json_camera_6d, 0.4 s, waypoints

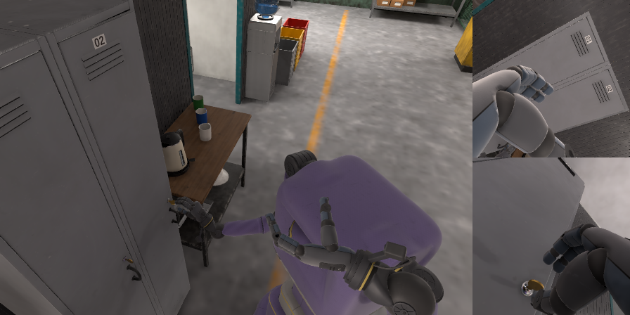R -245 207 1266, -90 -29 31, 2 -76 -65, 37, tips 17 14 106, 26 66 107, 7 66 107. L 112 100 527, -28 -76 58, 94 -34 1, 83, tips 17 11 104, 26 -92 107, 7 -92 107. Camera 2018, 2 -74 -67
{"right": {"position": [-0.245, 0.207, 1.266], "rotation": [-0.427, 0.584, -0.690, 0.016, -0.758, -0.652], "gripper": 0.037, "thumb": [0.017, 0.014, 0.106], "index": [0.026, 0.066, 0.107], "middle": [0.007, 0.066, 0.107]}, "left": {"position": [0.112, 0.100, 0.527], "rotation": [-0.186, -0.554, -0.811, 0.941, -0.337, 0.014], "gripper": 0.083, "thumb": [0.017, 0.011, 0.104], "index": [0.026, -0.092, 0.107], "middle": [0.007, -0.092, 0.107]}}

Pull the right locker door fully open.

{"right": {"position": [-0.223, 0.223, 1.266], "rotation": [-0.366, 0.728, -0.580, -0.096, -0.649, -0.754], "gripper": 0.037, "thumb": [0.017, 0.014, 0.106], "index": [0.026, 0.066, 0.107], "middle": [0.007, 0.066, 0.106]}, "left": {"position": [0.113, 0.100, 0.526], "rotation": [-0.185, -0.554, -0.811, 0.941, -0.337, 0.015], "gripper": 0.083, "thumb": [0.017, 0.011, 0.104], "index": [0.026, -0.092, 0.107], "middle": [0.007, -0.092, 0.107]}}
